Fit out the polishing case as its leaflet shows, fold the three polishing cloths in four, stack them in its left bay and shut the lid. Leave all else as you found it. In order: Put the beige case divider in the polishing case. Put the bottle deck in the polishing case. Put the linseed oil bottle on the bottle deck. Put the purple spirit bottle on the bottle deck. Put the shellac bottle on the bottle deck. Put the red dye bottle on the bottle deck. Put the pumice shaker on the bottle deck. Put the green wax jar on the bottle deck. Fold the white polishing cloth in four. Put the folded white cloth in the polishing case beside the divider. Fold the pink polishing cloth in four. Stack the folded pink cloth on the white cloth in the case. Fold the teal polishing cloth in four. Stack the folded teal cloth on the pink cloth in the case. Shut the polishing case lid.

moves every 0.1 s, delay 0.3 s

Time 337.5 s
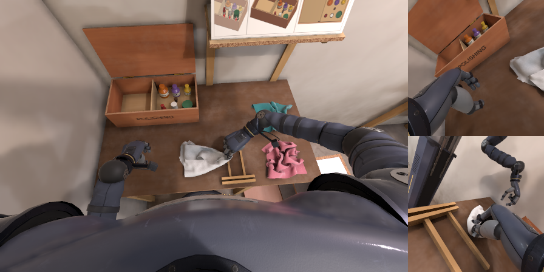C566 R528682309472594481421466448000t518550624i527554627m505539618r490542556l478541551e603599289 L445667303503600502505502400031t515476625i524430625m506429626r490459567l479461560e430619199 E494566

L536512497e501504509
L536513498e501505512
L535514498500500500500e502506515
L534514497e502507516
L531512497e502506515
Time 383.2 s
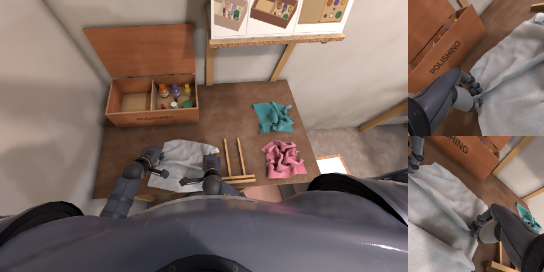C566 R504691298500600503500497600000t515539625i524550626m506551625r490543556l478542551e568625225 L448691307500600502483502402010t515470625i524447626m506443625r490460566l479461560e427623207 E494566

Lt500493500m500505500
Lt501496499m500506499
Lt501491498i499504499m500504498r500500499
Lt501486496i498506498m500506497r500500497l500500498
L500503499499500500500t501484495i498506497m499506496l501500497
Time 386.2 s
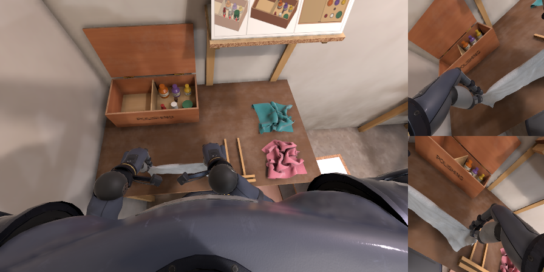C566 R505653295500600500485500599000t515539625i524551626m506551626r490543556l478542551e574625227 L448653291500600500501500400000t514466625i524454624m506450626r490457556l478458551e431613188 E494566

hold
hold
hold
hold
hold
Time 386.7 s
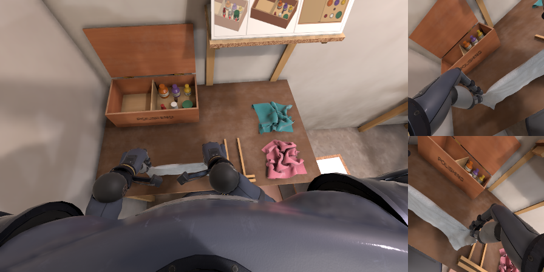C566 R505652295500600500484500599000t515539625i524551626m506551626r490543556l478542551e574625227 L448652290500600500502500400000t514466625i524454624m506450626r490457556l478458551e431613188 E494566

hold
hold
hold
hold
hold
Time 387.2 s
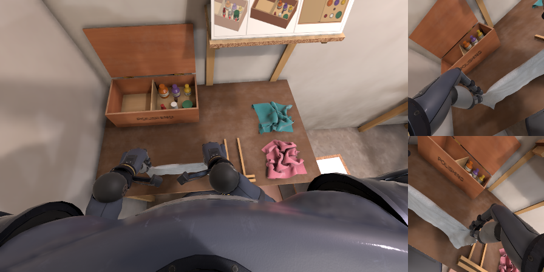C566 R505652295500600500484500599000t515539625i524551626m506551626r490543556l478542551e574625227 L448652290500600500502500400000t514466625i524454624m506450626r490457556l478458551e431613188 E494566

hold
hold
hold
hold
hold
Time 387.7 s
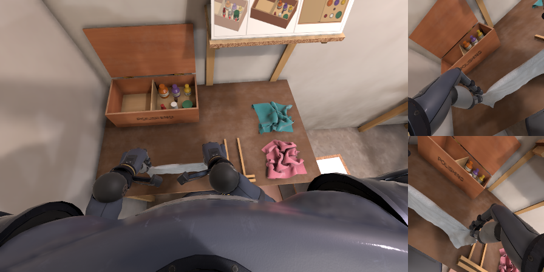C566 R504652295500600500484500599000t515539625i524551626m506551626r490543556l478542551e574625227 L448652290500600500502500400000t514466625i524454624m506450626r490457556l478458551e431613188 E494566

hold
hold
hold
hold
hold
hold
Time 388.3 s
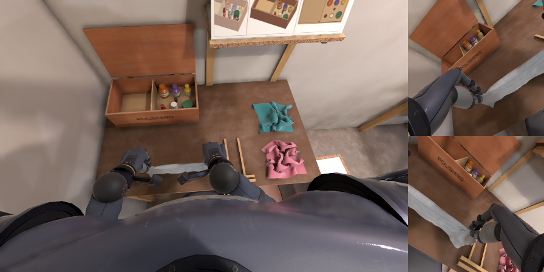C566 R504652295500600500484500599000t515539625i524551626m506551626r490543556l478542551e574625227 L448652290500600500502500400000t514466625i524454624m506450626r490457556l478458551e431613188 E494566

R500504501 L500505501
R500510503 L500510502
R500515506 L499515506
R499517510 L499517510
R499517514 L499517513
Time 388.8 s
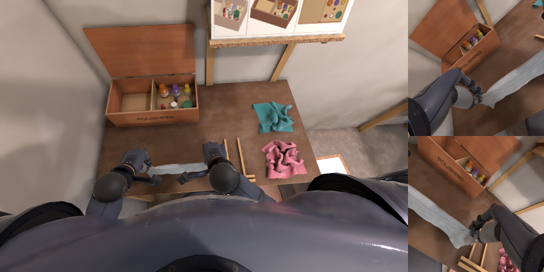C566 R504654295500600500484500599000t515539625i524551626m506551626r490543556l478542551e574625227 L448654290500600500502500400000t514466625i524454624m506450626r490457556l478458551e431613188 E494566

R498515517 L499515516
R498513518 L498513518
R499512519 L498512520
R499512520 L498512520
R498512519 L498512519e491509521
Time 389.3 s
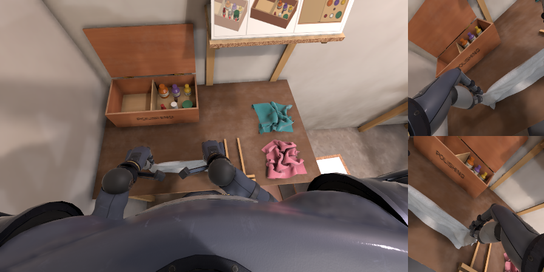C566 R504662302500600499484500599000t515539625i524551626m506551626r490543556l478542551e573626232 L447662297500600500502500400000t514466625i524454624m506450626r490457556l478458551e432618195 E494566

R498512518500500500500 L498513518499500500500e484507522
R498513518 L498513518e488506521
R498514518499500500500 L498514518
R499514518 L499514518499500499500
R499513518499500500500e501501522 L499513517
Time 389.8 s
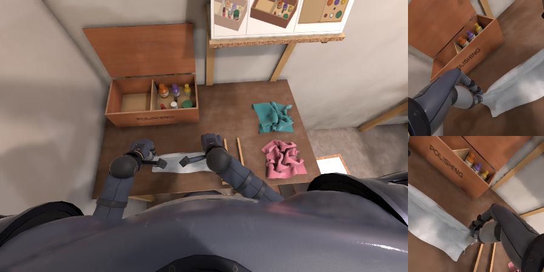C566 R503669312500600499484501599000t515539625i524551626m506551626r490543556l478542551e570628239 L446669307499600499502499400000t514466625i524454624m506450626r490457556l478458551e427622207 E494566

R499514518e505500527 L499513517
R499514518e502499523 L499514518499500500500
R499514517499500500500 L498514518
R498514517 L498514518
R498513518499500500500 L498514517
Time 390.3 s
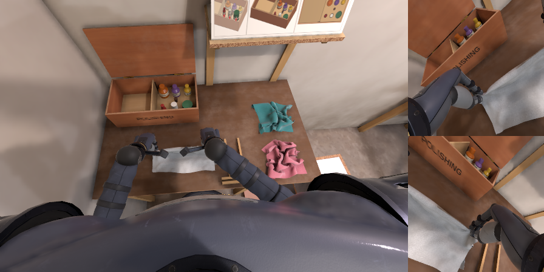C566 R502677322500600498484502599000t515539625i524551626m506551626r490543556l478542551e570628250 L445677317500600497502497400000t514466625i524454624m506450626r490457556l478458551e428625217 E494566

R499513518 L498514518499500500500
R499513518 L499514517
R499513515499500500500 L499512516
R499511513 L499510513e496501515
R499507510 L499507510500500500500e494500513
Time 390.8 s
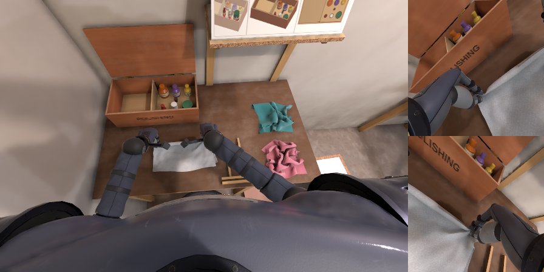C566 R501684331501600496484504599000t515539625i524551626m506551626r490543556l478542551e566628258 L444685326500600496502496400000t514466625i524454624m506450626r490457556l478458551e429628227 E494566

R499505506 L499505506
R500502503 L500502503500500500500
hold
hold
R500500500
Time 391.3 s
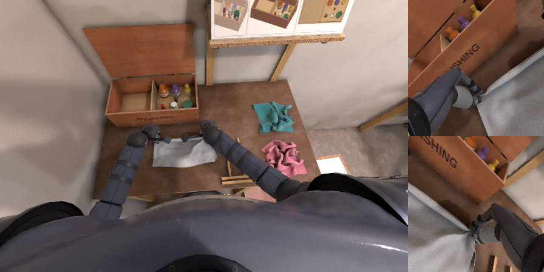C566 R501689337501600495484505599000t515539625i524550626m506551626r490543556l478542551e564628261 L444689332500600495502495400000t514466625i524454624m506450626r490457556l478458551e428628232 E494566

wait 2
Rm500495497 Lr499499500
Rt501506497i500499499m500500498r500499502l500499501 L500500500t502490497i500498501m500500499r499500502l501501501
Rt500494499i501511501m500510500r500498507l501498505 Lt501502499i500490501m500489500r500501504l501503503
Rt500486500i501517500m500516500r500498506l500499506 Lt501510499i501481502m500482500r500501506l501502507
Rt500484501i500516500m500515501l500498507 Lt501513500i501480501m500483500r500501504
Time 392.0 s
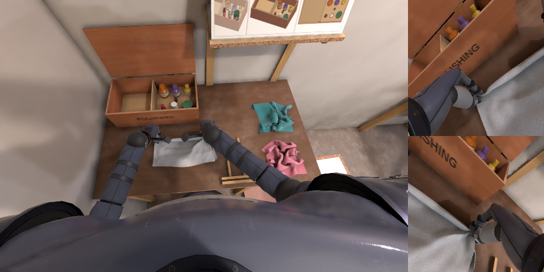C566 R501689337501600495484505599000t515539625i524551626m506552625r490543556l478542551e564628261 L444689332500600495502495400000t514465625i524453625m507449626r490457557l478458551e427628233 E494566

Rt500490500i499510499r500500502l500499504 Lt500509500i500486500m500491500l500500504
Rr500500502 Lr500500502
Rr500500502l501500501 Lr500500502l500500502
Rr500500502 Lr500500502l500500501
Rr500500502 Lr500500502
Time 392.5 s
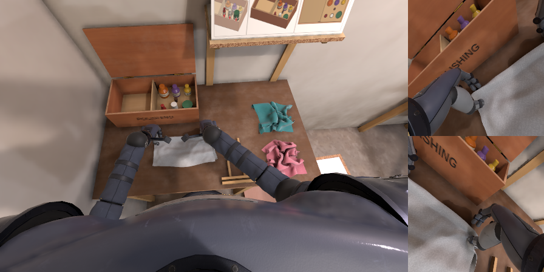C566 R501689337501600495484505599029t515524624i524569625m506569626r490541563l478539559e564628261 L444689332500600495502495400030t515476624i524431626m507431625r490459563l479461558e427628233 E494566

Lr500501501
Lr500501501
Lr500501501
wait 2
R502490501500499500500t500495500i500505500m500505499 L501489501500501500500t500507500i500493500m500492500
R503479502500497500500 L502479503500503500500
R504475499500491500500m500504500 L505475503500508500500
R505478494500486500500 L507478502500514500500
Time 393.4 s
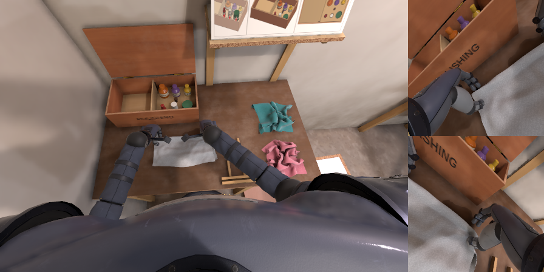C566 R501687337501600495484505599032t515523624i523571625m506570625r490541566l479539560e565628261 L444687332500600495501495400033t515477624i524429626m507429626r490460566l479461560e427628232 E494566

R504485490500483500500 L508485501500517499500
R503492487500482501500 L507493499500518499500
R502495486500482501500e527492506 L507496499501518499500
R502495486501482501500e526490507 L507496498501518499500
R503495487501482501500 L508496499501518499500
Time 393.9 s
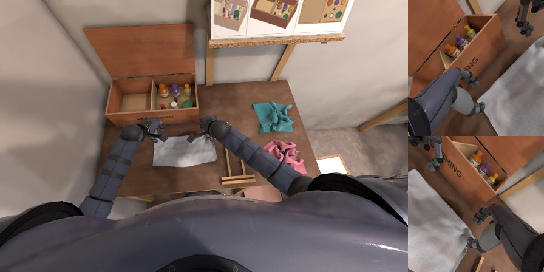C566 R503678334502600496460504592040t515519624i523574625m506574625r490541566l479539560e576625263 L448678333499600496477496403045t515483624i524424626m507423625r490460566l479461560e418625236 E494566

R503496487500482501500 L508496499501518499500
R503496487500483501500 L508496499500518499500
R502495487500483501500 L507496499500517499500
R502496486500482501500 L507496499501517499500
R503495487500482501500 L508496498501518499500
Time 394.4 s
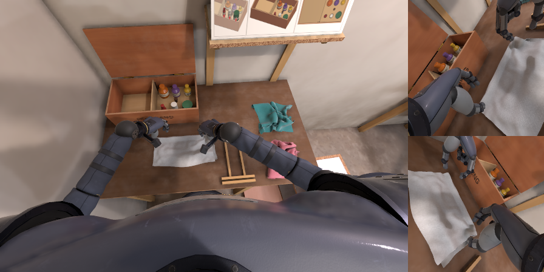C566 R504675326501600498432502573040t515519624i523574625m506574625r490541566l479539560e588620267 L452676332499600497446497416045t515483624i524424626m507423625r490460566l479461560e408621241 E494566

R503495487500482501500 L508495498501518499500
R503495487500482501500 L507495499500518499500
R503495487500482501500 L507496499500518499500
R502495487500482501500 L508496499500518499500
R502496486500482501500 L508496499501518499500
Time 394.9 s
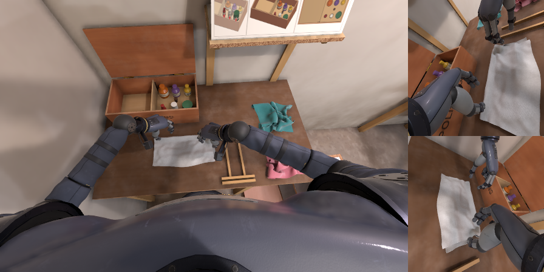C566 R506673319501600499412501547040t515519624i523574625m506574625r490541566l479539560e597613273 L456674332500600499421499438045t515483624i524424626m507423625r490460566l479461560e402617248 E494566

R503496487500483501500 L507495499501517499500
R502496488500485501500 L506496499500515499500
R502496490500487501500 L506497499500513499500
R501497492500490501500 L505498499500510499500
R501498495500493501500 L503498500500507499500
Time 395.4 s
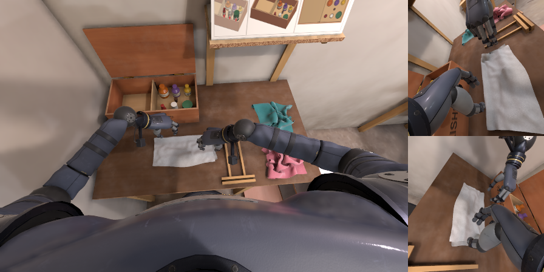C566 R507670312499600500401499517040t515519624i523574625m506574625r490541566l479539560e602607279 L460671331501600500406501466045t515483624i524424626m507423625r490460566l479461560e401614256 E494566

R500499497500496500500 L501499499500504500500
hold
L500500500
R500500500
hold
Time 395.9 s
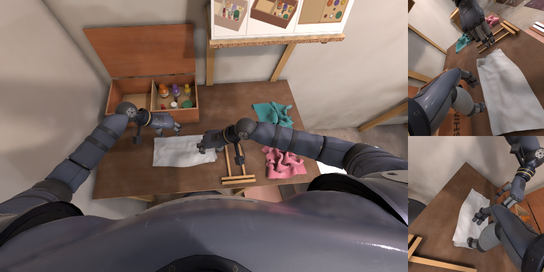C566 R507669310498600500400498505040t515519624i523574625m506574625r490541566l479539560e603605281 L461671331502600500403502478045t515483624i524424626m507423625r490460566l479461560e401614259 E494566

hold
R495501499500499500500t500497500i500502500m500503500 L503503500500501500500
R490503498500498500500 L507507501500502500500
R484504496500498500500i500502500 L511511502500503500500
R480505495500497500500 L513513503500505500500
R477506495500496500500 L514515502500505500500
R477506496500496500500 L514515502500505500500
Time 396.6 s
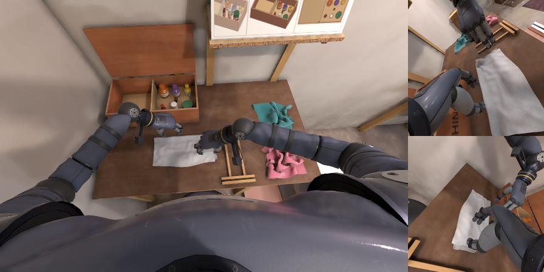C566 R503670309498600500400498503045t515517624i524576625m506577625r490541566l479539560e600607282 L464674331501600500402501480045t515483624i524424626m507423625r490460566l479461560e404615261 E494566

R477505495500497500500 L513515502500505500500
R477505494500497500500 L512516502500504500500
R477506495500497500500 L510518501500503500500
R478506495500497500500 L507519501501502500500
R480505495500497500500 L503518501
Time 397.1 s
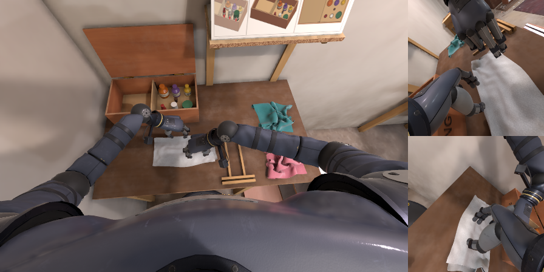C566 R491674306499600500400499496045t515517624i524577625m506577625r490541566l479539560e589612285 L471682333501600499401501489045t515483624i524424626m507423625r490460566l479461560e411617265 E494566

R484505496 L501515500
R488504497501498500500 L500511499
R491503497 L500508499
L500504500
hold
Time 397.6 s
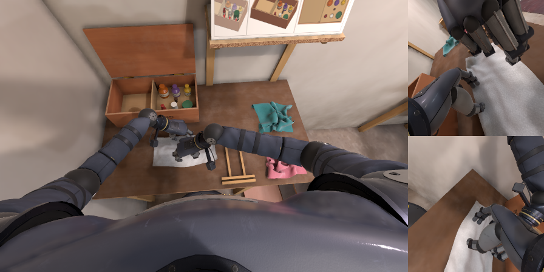C566 R481677304499600500400499492045t515517624i524577625m506577625r490541566l479539560e580615286 L473691333501600500400501491045t515483624i524424626m507423625r490460566l479461560e416618267 E494566

hold
R500500500
hold
Li500499499
Lt500495500i500505500m500504500
Lm500505500
Lt500495500m500505500
